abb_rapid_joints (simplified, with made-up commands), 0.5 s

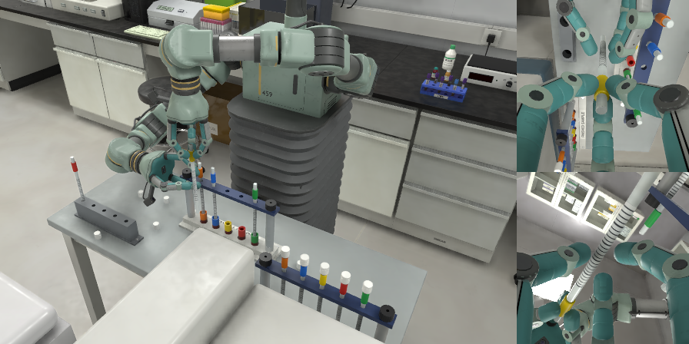R joints 45 28 -37 88 -72 67 5, 537 -6 221, 2 100 3, -100 2 2, 24, tips 0 -20 146, 17 10 146, -17 10 147. L joints 120 6 -107 68 -93 109 -124, 542 6 312, 1 0 -100, -83 -56 -1, 8, tips 0 11 146, 11 -6 146, -10 -6 146. Torso joints 337. Base. Camera 1181 557 831, -71 -42 -57, -51 86 1
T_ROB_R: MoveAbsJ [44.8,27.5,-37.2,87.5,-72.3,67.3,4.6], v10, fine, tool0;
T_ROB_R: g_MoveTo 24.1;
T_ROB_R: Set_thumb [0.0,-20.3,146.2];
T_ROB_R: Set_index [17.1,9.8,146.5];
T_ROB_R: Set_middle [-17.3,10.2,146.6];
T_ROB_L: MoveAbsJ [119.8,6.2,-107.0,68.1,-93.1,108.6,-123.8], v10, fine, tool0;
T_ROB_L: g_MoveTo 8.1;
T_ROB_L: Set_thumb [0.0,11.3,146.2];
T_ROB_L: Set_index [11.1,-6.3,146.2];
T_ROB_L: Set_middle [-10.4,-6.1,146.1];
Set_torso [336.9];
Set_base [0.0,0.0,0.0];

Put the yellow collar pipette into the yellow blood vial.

T_ROB_R: MoveAbsJ [47.8,35.0,-36.8,86.6,-71.4,74.2,3.1], v150, fine, tool0;
T_ROB_R: g_MoveTo 24.2;
T_ROB_R: Set_thumb [0.0,-21.1,146.6];
T_ROB_R: Set_index [17.4,9.5,146.2];
T_ROB_R: Set_middle [-18.1,10.2,147.0];
T_ROB_L: MoveAbsJ [120.8,6.2,-107.0,67.7,-92.8,109.6,-125.1], v10, fine, tool0;
T_ROB_L: g_MoveTo 0.0;
T_ROB_L: Set_thumb [0.0,3.6,142.4];
T_ROB_L: Set_index [0.7,-0.2,140.4];
T_ROB_L: Set_middle [-0.5,-0.8,140.5];
